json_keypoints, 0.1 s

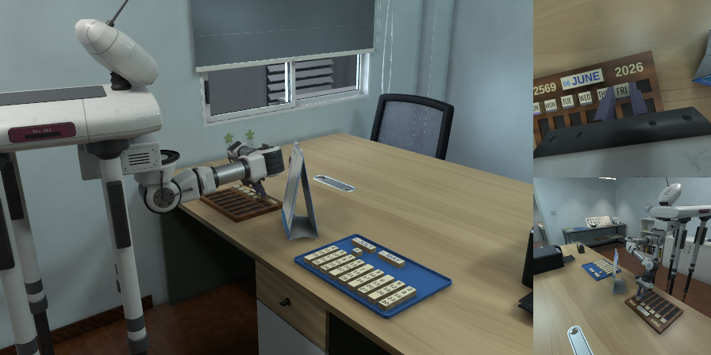R 704 434 812, 45 11 -88, 25 -97 0, 25. Base. Camera 64 -1351 1558, 33 88 -34, 93 -36 -3
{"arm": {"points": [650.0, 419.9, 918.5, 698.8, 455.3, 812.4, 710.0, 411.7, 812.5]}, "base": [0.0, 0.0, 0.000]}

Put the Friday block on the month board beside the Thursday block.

{"arm": {"points": [650.4, 419.0, 915.3, 700.1, 451.4, 809.2, 709.7, 413.7, 809.3]}, "base": [0.0, 0.1, 0.000]}
